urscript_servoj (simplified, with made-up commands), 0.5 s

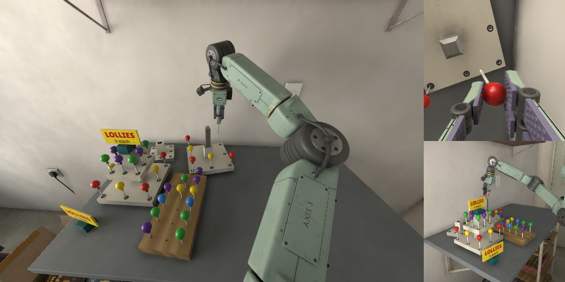R joints 17 113 -68 73 -84 104 -49, 779 233 222, 26 9 -96, 91 32 28, 22. Torso joints 582. Base. Camera 238 35 472, 77 33 -54, 39 -92 0
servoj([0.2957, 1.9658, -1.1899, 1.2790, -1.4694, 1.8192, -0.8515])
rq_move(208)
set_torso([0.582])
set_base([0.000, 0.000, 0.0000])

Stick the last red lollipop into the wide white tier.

servoj([0.2338, 1.8524, -1.2841, 1.1796, -1.5937, 1.7026, -0.9418])
rq_move(216)
set_base([0.000, 0.000, 0.0001])
